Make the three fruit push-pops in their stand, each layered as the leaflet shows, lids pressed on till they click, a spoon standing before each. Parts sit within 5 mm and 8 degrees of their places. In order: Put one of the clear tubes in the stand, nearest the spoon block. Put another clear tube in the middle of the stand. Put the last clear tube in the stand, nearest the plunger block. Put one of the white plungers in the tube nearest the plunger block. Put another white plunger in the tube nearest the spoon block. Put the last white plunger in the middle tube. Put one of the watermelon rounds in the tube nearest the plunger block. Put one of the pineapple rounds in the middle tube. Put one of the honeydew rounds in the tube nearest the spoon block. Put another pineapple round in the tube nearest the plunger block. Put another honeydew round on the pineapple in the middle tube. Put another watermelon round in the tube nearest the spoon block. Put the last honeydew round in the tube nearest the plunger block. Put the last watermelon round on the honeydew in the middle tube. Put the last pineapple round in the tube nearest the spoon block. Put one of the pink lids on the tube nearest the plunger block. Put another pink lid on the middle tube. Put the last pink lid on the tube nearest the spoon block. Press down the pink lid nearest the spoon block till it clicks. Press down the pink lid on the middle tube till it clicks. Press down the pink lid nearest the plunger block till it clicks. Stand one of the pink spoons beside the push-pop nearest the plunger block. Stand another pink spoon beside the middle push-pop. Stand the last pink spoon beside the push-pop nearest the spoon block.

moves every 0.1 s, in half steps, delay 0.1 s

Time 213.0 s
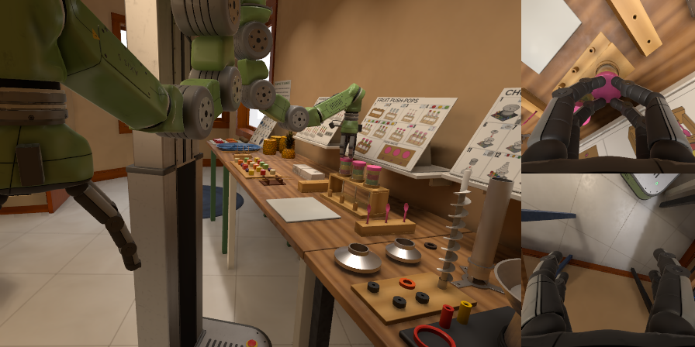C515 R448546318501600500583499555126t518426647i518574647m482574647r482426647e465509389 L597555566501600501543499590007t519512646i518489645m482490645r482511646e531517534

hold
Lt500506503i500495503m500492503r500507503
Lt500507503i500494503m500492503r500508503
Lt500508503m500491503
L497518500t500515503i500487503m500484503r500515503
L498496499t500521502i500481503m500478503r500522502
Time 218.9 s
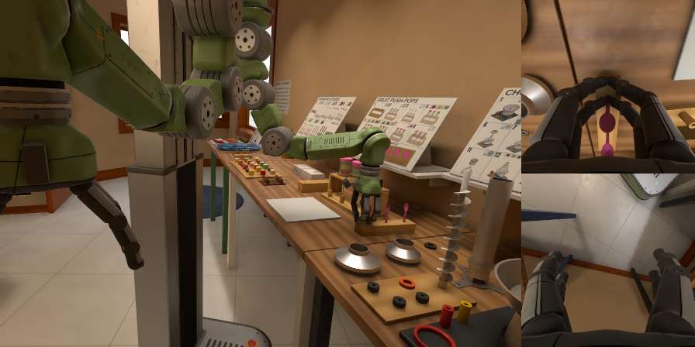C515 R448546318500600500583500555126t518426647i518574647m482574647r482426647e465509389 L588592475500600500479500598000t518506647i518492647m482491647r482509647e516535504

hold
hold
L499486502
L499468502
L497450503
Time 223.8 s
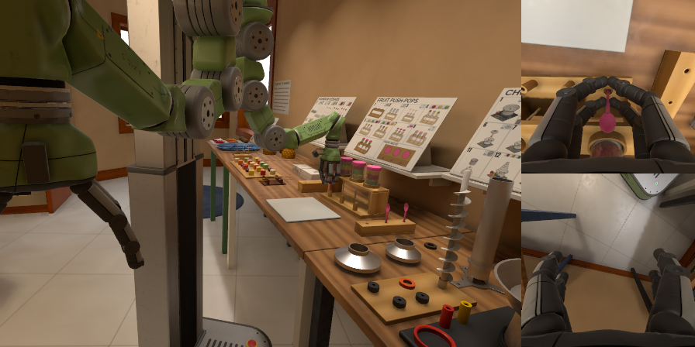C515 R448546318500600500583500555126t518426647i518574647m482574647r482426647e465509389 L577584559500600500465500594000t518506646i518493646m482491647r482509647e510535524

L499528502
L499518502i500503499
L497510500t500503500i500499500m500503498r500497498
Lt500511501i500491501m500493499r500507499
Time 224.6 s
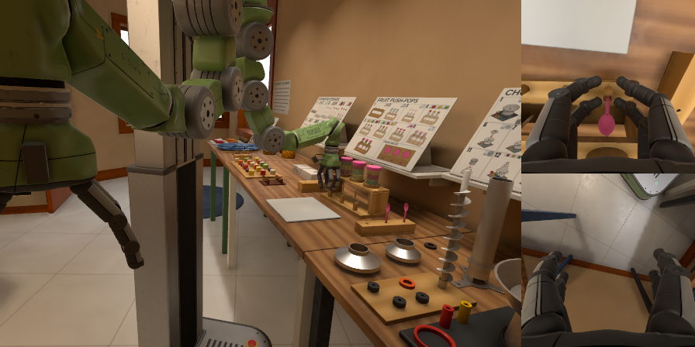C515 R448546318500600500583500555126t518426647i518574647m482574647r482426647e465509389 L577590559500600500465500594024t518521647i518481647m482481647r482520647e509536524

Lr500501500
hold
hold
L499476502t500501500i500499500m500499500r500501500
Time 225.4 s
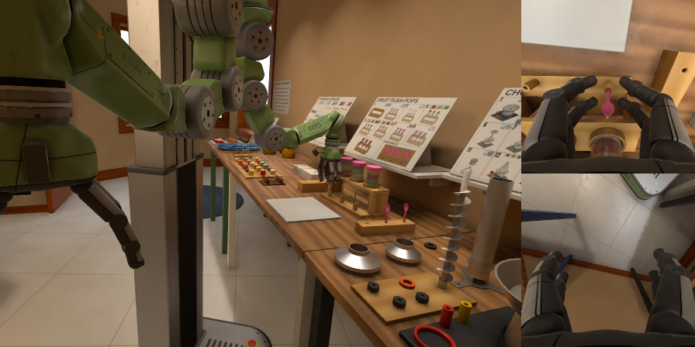C515 R448546318500600500583500555126t518426647i518574647m482574647r482426647e465509389 L577579559501600500465500594031t518523647i518476647m482476647r482524647e510534524

L519426445499504502500
L528446423500504503500
L531464410499504502500
L533476404499504502500
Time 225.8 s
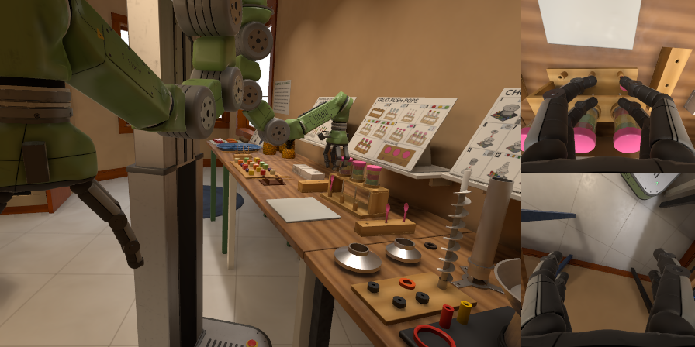C515 R448546318500600500583500555126t518426647i518574647m482574647r482426647e465509389 L581563548500600500467500594032t518524647i518476647m482476647r482524647e514528523

L533484404500504500500
L533490404498506499500
L532494403497506500500
L532496403497506500500
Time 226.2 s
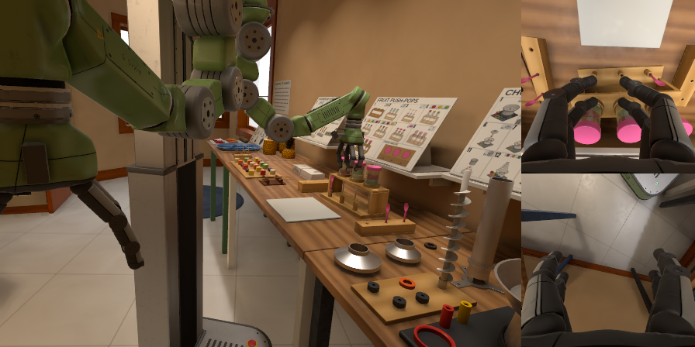C515 R448546318500600500583500555126t518426647i518574647m482574647r482426647e465509389 L588560526500600501470499596032t518524647i518476647m482476647r482524647e517525517

L533500404
L533504404498504499500
L532508403498504499500
L532514406498504499500
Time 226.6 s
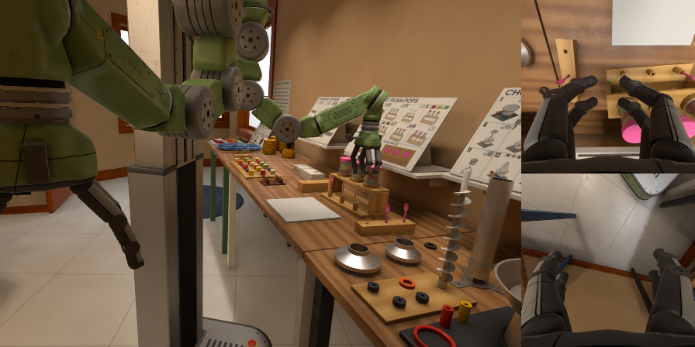C515 R448546318500600500583500555126t518426647i518574647m482574647r482426647e465509389 L596560505499600501474499597032t518524647i518476647m482476647r482524647e525525511

L531520410498504499500
L526532419497504497500
L520540435497504497500
L513540461
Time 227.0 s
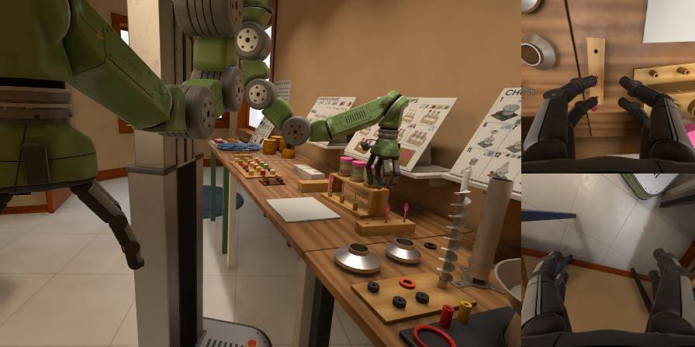C515 R449546318500600500583500555126t518426647i518574647m482574647r482426647e465509389 L603566483499600501477499597032t518524647i518476647m482476647r482524647e533526502

L506532484
L500522497
L499514502
hold
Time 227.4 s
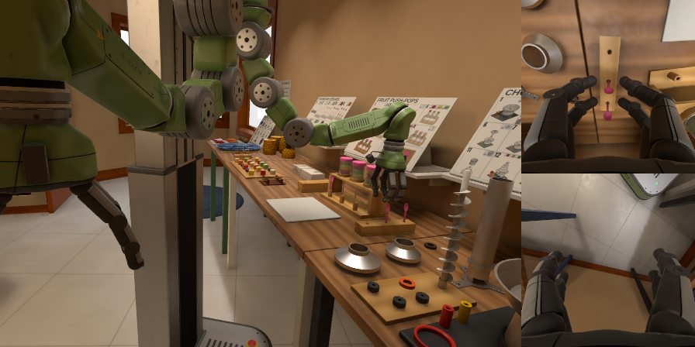C515 R448546318500600500583500555126t518426647i518574647m482574647r482426647e465509389 L605572479499600500478500597032t518524647i518476647m482476647r482524647e533527501

hold
hold
L499518504
L499538504
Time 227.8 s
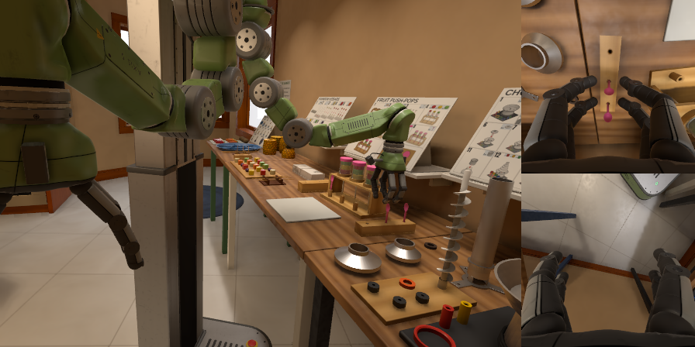C515 R448546318500600500583500555126t518426647i518574647m482574647r482426647e465509389 L605573479500600500478500597032t518524647i518476647m482476647r482524647e533527501

L502552504
L502560504
L497556503
L497546503
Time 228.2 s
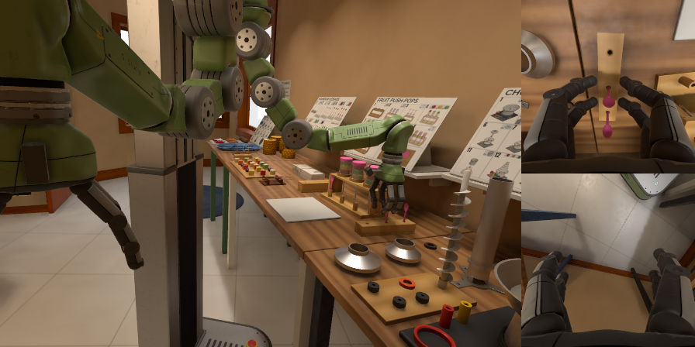C515 R448546318500600500583500555126t518426647i518574647m482574647r482426647e465509389 L605584479499600500478500597032t518524647i518476647m482476647r482524647e532528501

L499530502
L499518502
hold
hold
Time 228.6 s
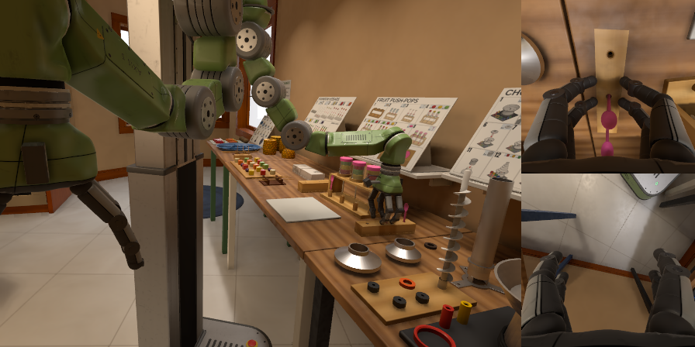C515 R448546318500600500583500555126t518426647i518574647m482574647r482426647e465509389 L605592479500600500478500597032t518524647i518476647m482476647r482524647e531529501

hold
Lt500496500i500504500m500503500r500497500
Lt500494500i500506500m500505500r500495500
Lt500494500i500506500m500505500r500495500
Lt500494500i500506500m500505500r500495500
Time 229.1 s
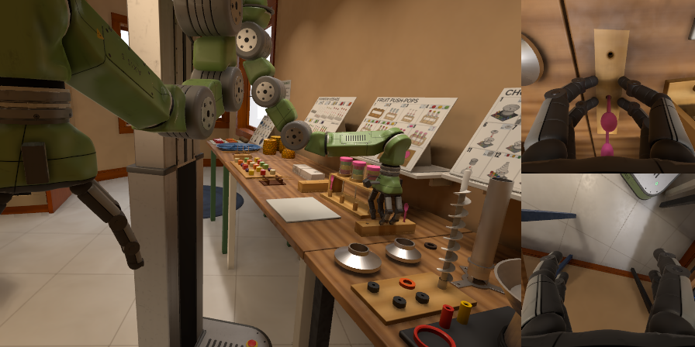C515 R448546318500600500583500555126t518426647i518574647m482574647r482426647e465509389 L605592479500600500478500597025t518520647i518479647m482478647r482522647e531529502

Lt500494500i500506500m500505500r500495500
Lt500494500i500506500m500505500r500495500
Lt500494500i500506500m500505500r500495500
Lt500494500i500506500m500505500r500494500
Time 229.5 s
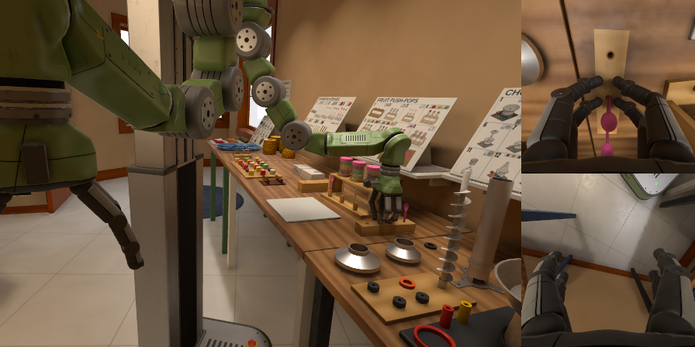C515 R448546318500600500583500555126t518426647i518574647m482574647r482426647e465509389 L605592479500600500478500597011t518512647i518486647m482484647r482516647e531529502

Lt500494500i500506500m500505500r500494500
Li500506500m500505500r500494500
Lm500506500r500494500
Lt500498499i500503498m500502499r500498499
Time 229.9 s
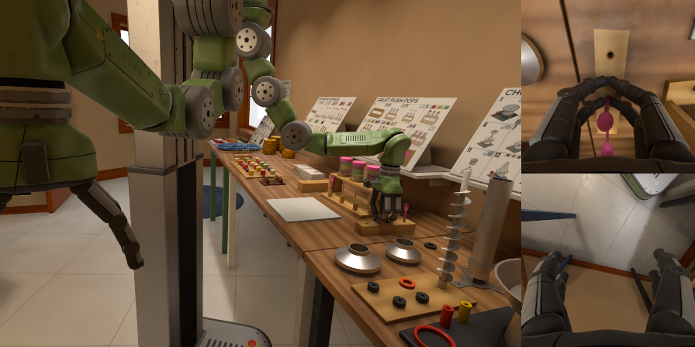C515 R448546318500600500583500555126t518426647i518574647m482574647r482426647e465509389 L605592479500600500478500597000t518506647i518492648m482490647r482509647e531529502

Lt500495497i500507496m500506497r500494497
hold
hold
L499484502
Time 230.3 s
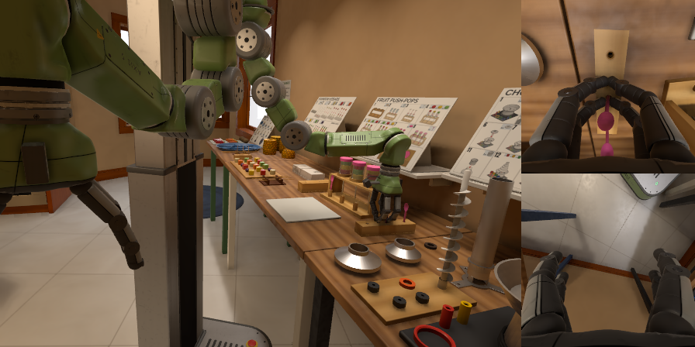C515 R448546318500600500583500555126t518426647i518574647m482574647r482426647e465509389 L605592479500600500478500597000t518505647i518493647m482491647r482509647e531529502

L499468502m500505498
L499450502i500506498
L498438506
L490436526
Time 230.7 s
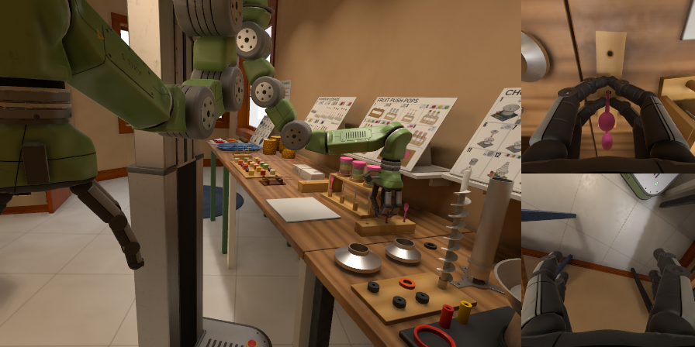C515 R448546318500600500583500555126t518426647i518574647m482574647r482426647e465509389 L605586479500600500478500597000t518505647i518493647m482491647r482509647e531529502

L479440548500496500500t500497499i500505498
L471448570500494500500
L466458587500494503500
L464470596500494503500t500497498
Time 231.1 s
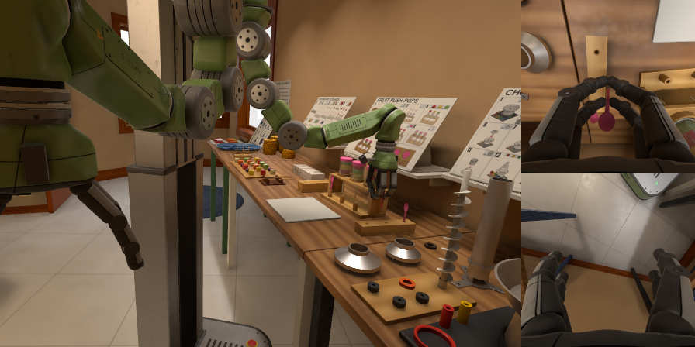C515 R448546318500600500583500555126t518426647i518574647m482574647r482426647e465509389 L601573488501600499475501597000t518506647i518493647m482491647r482509647e528530505

L461480599502492501500
L458490599502492501500
L458498599500492503500
L457508598500492503500
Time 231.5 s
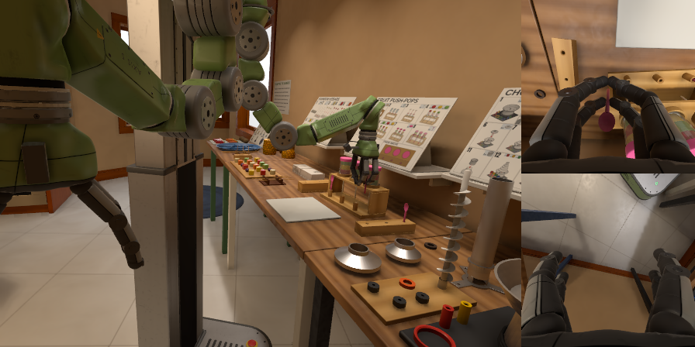C515 R448546318500600500583500555126t518426647i518574647m482574647r482426647e465509389 L592568511501600499470501595000t518506646i518493647m482491647r482509647e518532514

L457520595502494501500
L460532585502494501500
L464540572
L476538548503496500500
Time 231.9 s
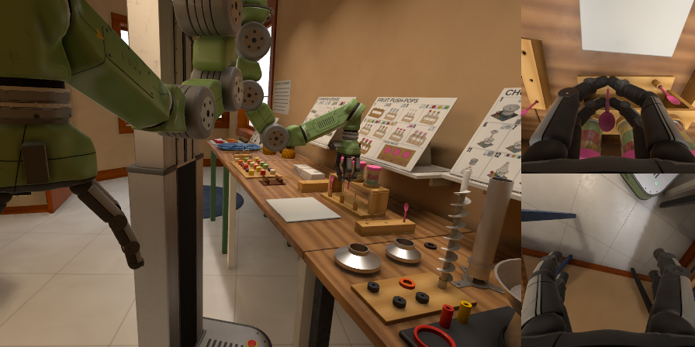C515 R448546318500600500583500555126t518426647i518574647m482574647r482426647e465509389 L584572528500600499466501594000t518506646i518493647m482491647r482509647e512534518

L486532525i500504498
L494522510
L497512503
L499506502i500504498
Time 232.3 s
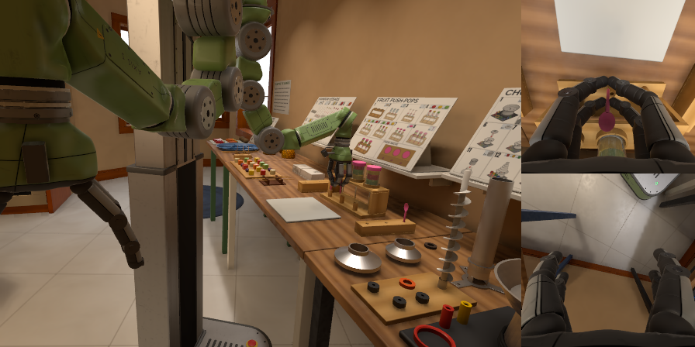C515 R448546318500600500583500555126t518426647i518574647m482574647r482426647e465509389 L581579535500600500464500593000t518506646i518493647m482491647r482509647e508536518

hold
Lt500498499
Le500486500
Le500486500
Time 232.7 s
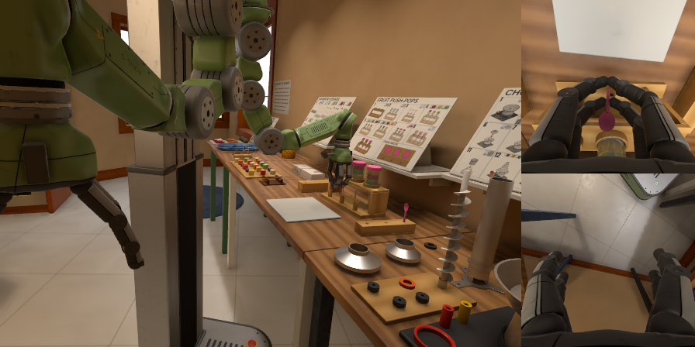C515 R448546318500600500583500555126t518426647i518574647m482574647r482426647e465509389 L581580535500600500464500593000t518506646i518493647m482491647r482509647e508536518

hold
hold
hold
hold
L503498508
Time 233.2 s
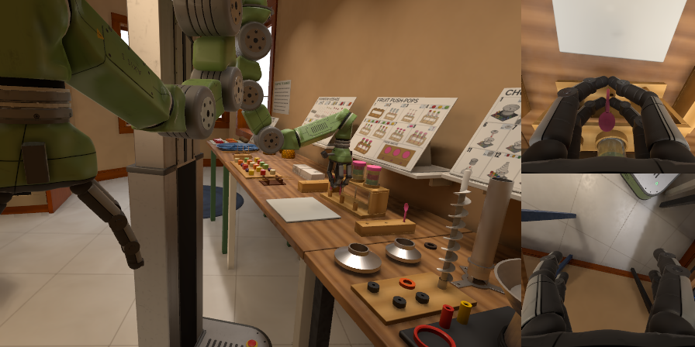C515 R448546318500600500583500555126t518426647i518574647m482574647r482426647e465509389 L581580535500600500464500593000t518506646i518493646m482491647r482509647e508536518

L509498514
L514500518
L514504518
L511504512
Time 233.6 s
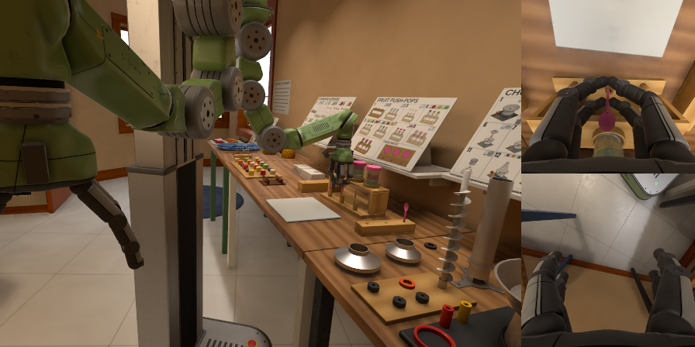C515 R448546318500600500583500555126t518426647i518574647m482574647r482426647e465509389 L583580538500600500464500593000t518506646i518493646m482491647r482509647e510535519

L505504507
L502504504
L500506503
L499506502
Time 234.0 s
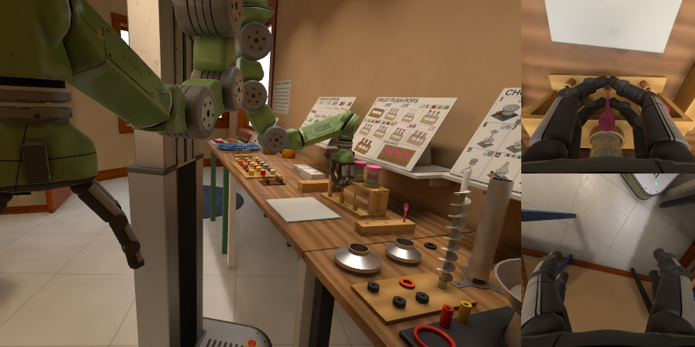C515 R448546318500600500583500555126t518426647i518574647m482574647r482426647e465509389 L585581539500600500464500593000t518506646i518493646m482491647r482509647e512535520

L497508500
L499510502
L499510502
hold
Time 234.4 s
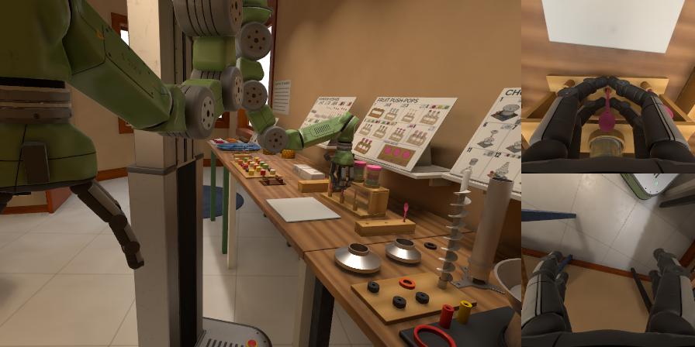C515 R448546318500600500583500555126t518426647i518574647m482574647r482426647e465509389 L585583539500600500464500593000t518506646i518493646m482491647r482509647e512535520

hold
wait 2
L499516502
L499530502
L499528502
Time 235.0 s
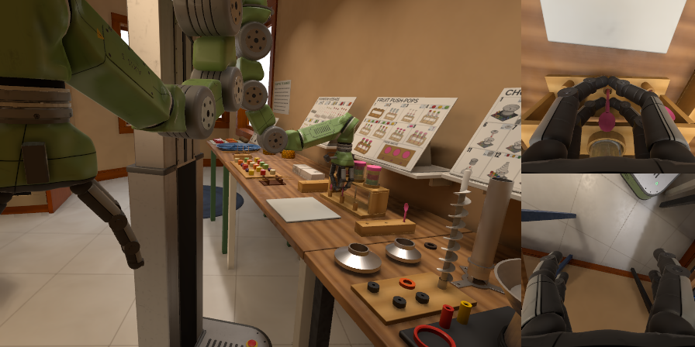C515 R448546318500600500583500555126t518426647i518574647m482574647r482426647e465509389 L585585539500600500464500593000t518506646i518493646m482491647r482509647e511536520

L499518502i500503499
L499508502t500503499i500498499m500500498r500499498
L499502502t500513500i500488500m500492499r500508499
Lt500518500i500482500m500487500r500513500
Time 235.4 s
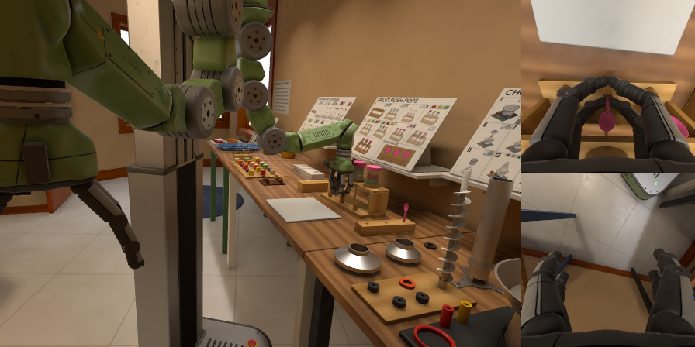C515 R448546318500600500583500555126t518426647i518574647m482574647r482426647e465509389 L585589539500600500464500593000t518507646i518493646m482490646r482509647e511536519

Lm500488501r500513501
hold
Li500497500
Lm500499500
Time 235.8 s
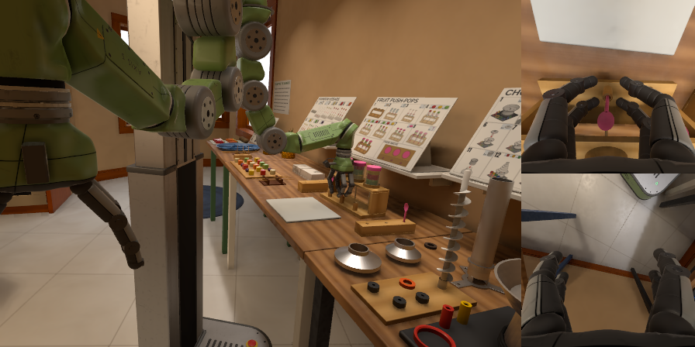C515 R448546318500600500583500555126t518426647i518574647m482574647r482426647e465509389 L585589539500600500464500593032t518524646i518476646m482478646r482522647e511536519

Lt500499500i500501500
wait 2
L499474502m500499500r500501500
L499444502
L500418500t500500501
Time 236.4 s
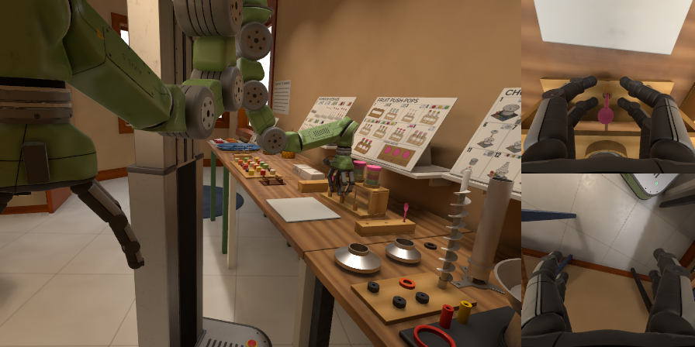C515 R448546318500600500583500555126t518426647i518574647m482574647r482426647e465509389 L585586539500600500464500593032t518524646i518476646m482477647r482523647e511536520

L503402497
L511394488499502502500
L521400476499504502500
L535414457499504502500
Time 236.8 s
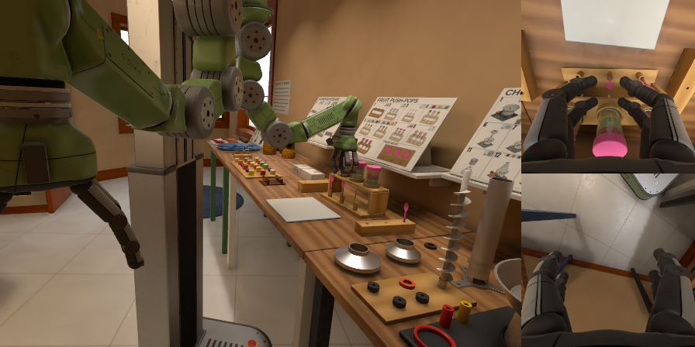C515 R448546318500600500583500555126t518426647i518574647m482574647r482426647e465509389 L586565537501600500465500594032t518524647i518476646m482476647r482524647e515531520

L546430439499504502500
L550452424499506502500
L555472416500506500500
L558490413500506500500
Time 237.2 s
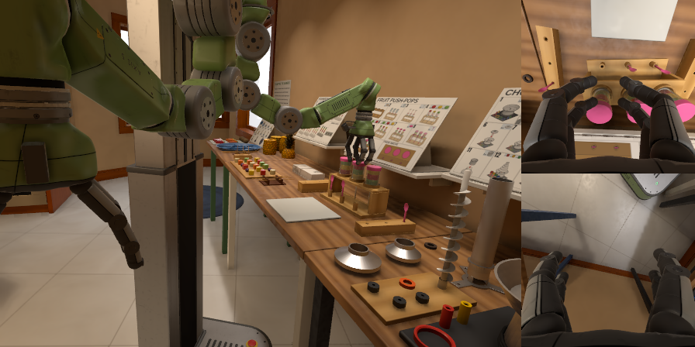C515 R448546318500600500583500555126t518426647i518574647m482574647r482426647e465509389 L597552523500600500468500595032t518524647i518476646m482476647r482524647e524518518

L557502411498506499500
L555516413498506499500
L554526414498506499500
L551538417497506497500
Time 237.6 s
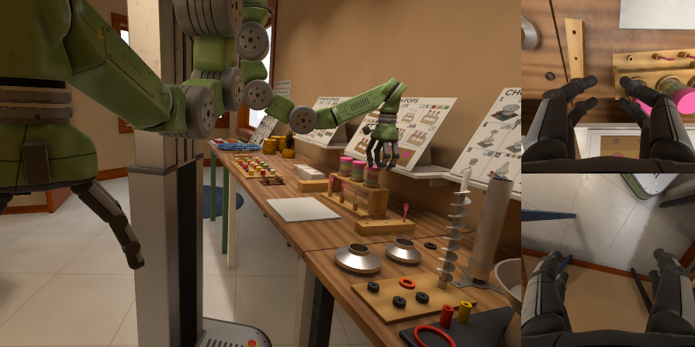C515 R449546318500600500583500555126t518426647i518574647m482574647r482426647e465509389 L609554503499600501473499596032t518524647i518476646m482476647r482524647e536516511

L547548422498506496500
L541556432
L533560444498502496500
L520554465497502497500
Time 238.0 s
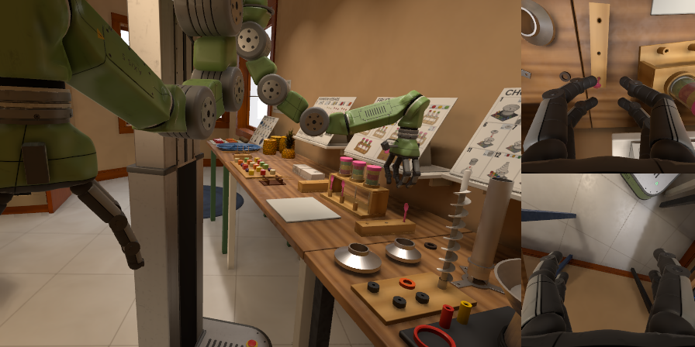C515 R449546318500600500583500555126t518426647i518574647m482574647r482426647e465509389 L620565487499600501476499597032t518524647i518476646m482476647r482524647e545517503

L509540484
L504526495
L502514501
L500506503
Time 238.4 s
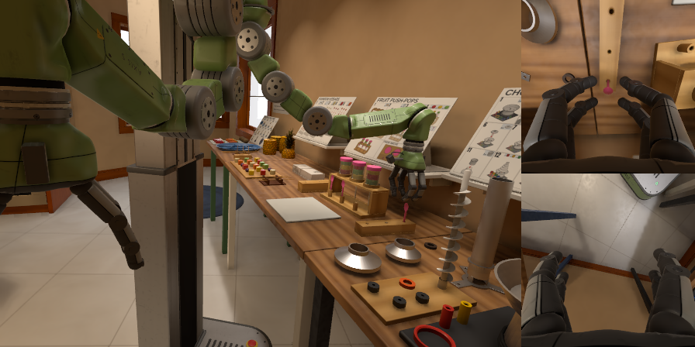C515 R448546318500600500583500555126t518426647i518574647m482574647r482426647e464509389 L622573483499600500477500597032t518524647i518476646m482476647r482524647e548516501

Le494478500
Le494476500
Le496476502
hold
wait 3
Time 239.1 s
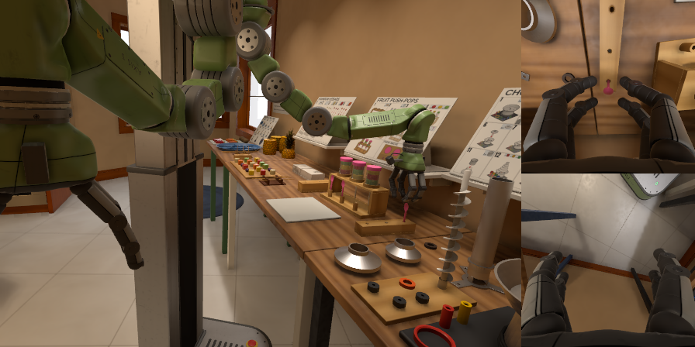C515 R448546318500600500583500555126t518426647i518574647m482574647r482426647e464509389 L622573483500600500477500597032t518524647i518476646m482476647r482524647e547516501

L497498503
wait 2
L497516503
L497536503
L499552502
L499562502
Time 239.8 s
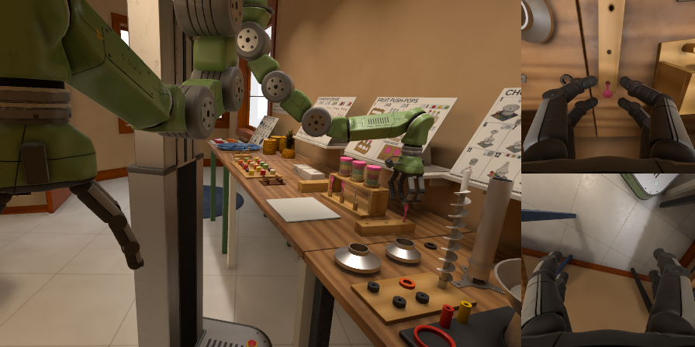C515 R448546318500600500583500555126t518426647i518574647m482574647r482426647e465509389 L622577483499600500477500597032t518524647i518476646m482476647r482524647e547517501

L497558503
L497544503
L497530503
L499518502
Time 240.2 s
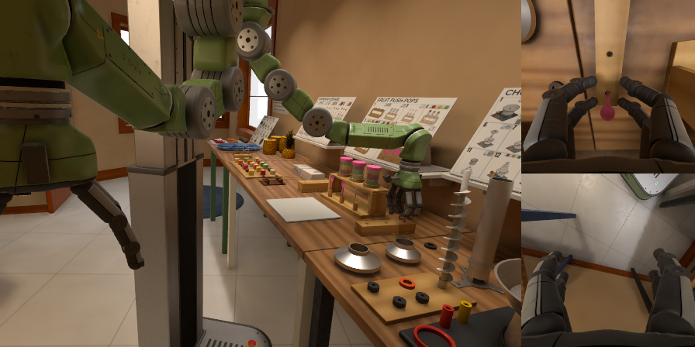C515 R449546318500600500583500555126t518426647i518574647m482574647r482426647e465509389 L622589483499600500477500597032t518524647i518476646m482476647r482524647e548517501

hold
hold
hold
Lt500496500i500502500m500503500r500497500
Lt500494500i500504500m500505500r500494500
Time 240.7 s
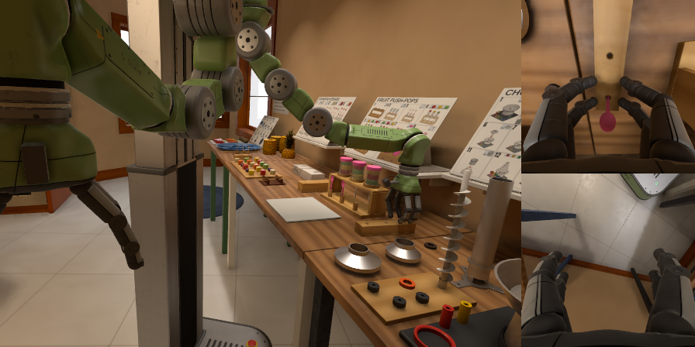C515 R448546318500600500583500555126t518426647i518574647m482574647r482426647e464509389 L622592483500600500477500597032t518524647i518476646m482476647r482524647e548517501

Lt500494500i500504500m500505500
Lt500494500i500504500m500505500r500494500
Lt500494500i500504500m500505500r500494500
Lt500494500i500504500m500505500r500494500
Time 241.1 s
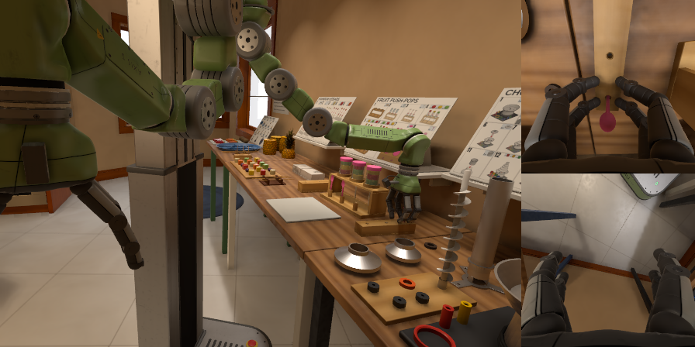C515 R448546318500600500583500555126t518426647i518574647m482574647r482426647e464509389 L622592483500600500477500597019t518515647i518481646m482482647r482517647e548517501

Lt500494500i500504500m500505500r500494500
Lt500494500i500504500m500505500r500494500
Lt500494499i500504500m500505500r500494499
Li500504500m500505500r500494499
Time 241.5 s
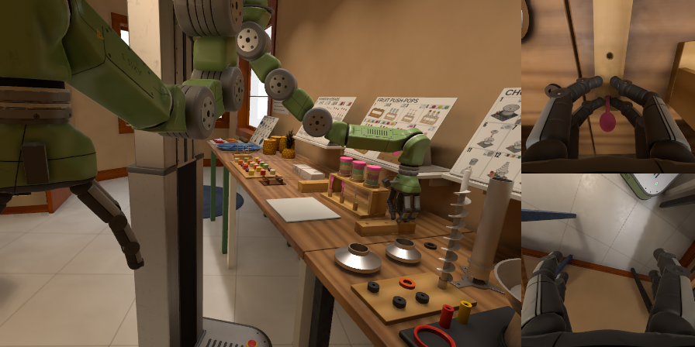C515 R448546318500600500583500555126t518426647i518574647m482574647r482426647e464509389 L622592483500600500477500597008t518509647i518485646m482487647r482511647e548517501

Lt500497500i500504500m500502500r500497500
Li500504500m500500499r500500499
Li500505500m500500499r500500499
Li500505500
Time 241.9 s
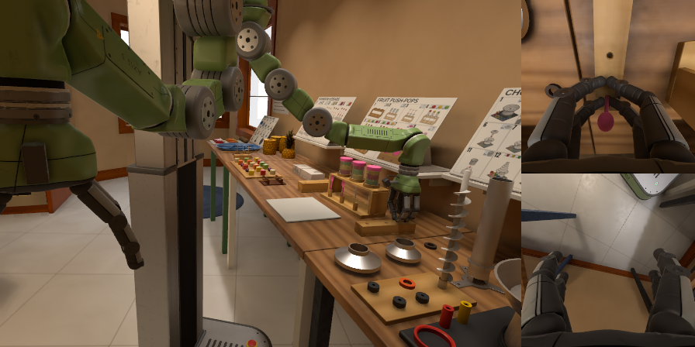C515 R448546318500600500583500555126t518426647i518574647m482574647r482426647e464509389 L622592483500600500477500597000t518504647i518489647m482489647r482509647e548517501

Li500505500
L499496502t500496498i500504498m500504499r500496499
L499484502t500495498i500505497m500506498r500495498
L497468503i500505497r500495498
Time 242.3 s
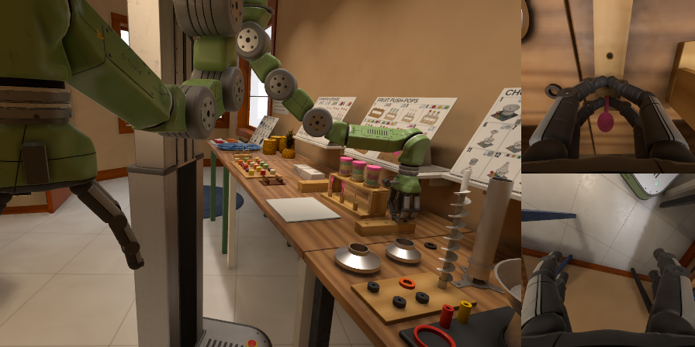C515 R448546318500600500583500555126t518426647i518574647m482574647r482426647e464509389 L622591483500600500477500597000t518505647i518492647m482489647r482509646e548517501

L497452503t500495498r500495498
L496440505
L483436517500498500500t500496498
L465440533500496500500
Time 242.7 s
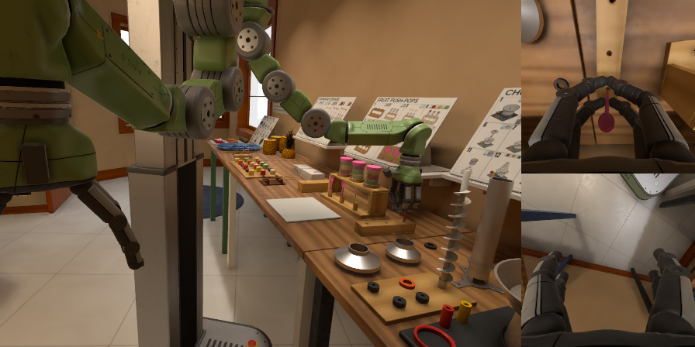C515 R448546318500600500583500555126t518426647i518574647m482574647r482426647e464509389 L622582483500600500477500597000t518504647i518491647m482490646r482508646e546518501

L448448550502494501500
L435458562502492501500t500497498i500505498
L428474570500490503500
L427488571500490503500
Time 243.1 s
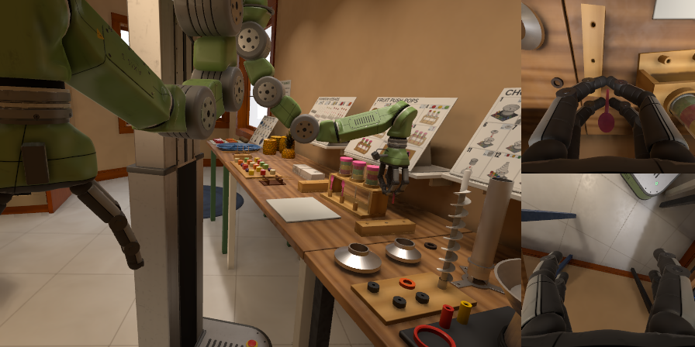C515 R448546318500600500583500555126t518426647i518574647m482574647r482426647e465509389 L612570493501600500472501596000t518504647i518491647m482490646r482508646e537524506

L428502570500490503500
L429516568500492503500
L437530562500492503500i500504498
L450538551
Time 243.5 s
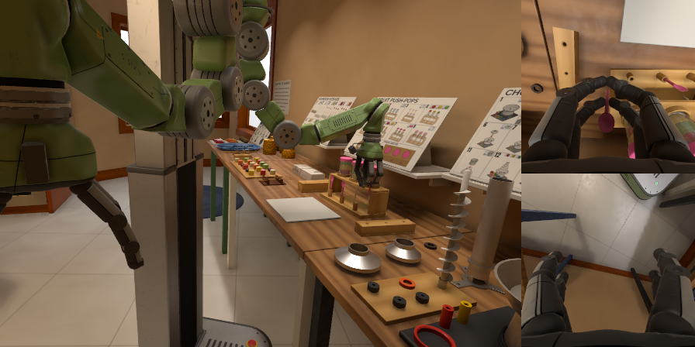C515 R448546318500600500583500555126t518426647i518574647m482574647r482426647e465509389 L596570507501600499466501594000t518504646i518491647m482490646r482508646e522531512

L465538533502496501500
L480532520
L492520509502498501500
L496512505
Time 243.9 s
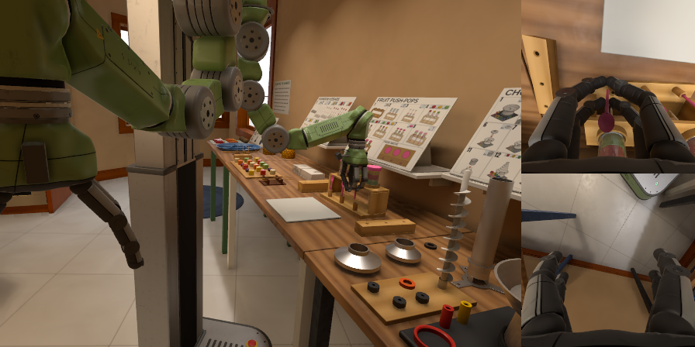C515 R448546318500600500583500555126t518426647i518574647m482574647r482426647e465509389 L588578515501600499463501593000t518504646i518491646m482490646r482508646e514534514

Lt500498498
hold
L499500502t500497499
Lt500497499
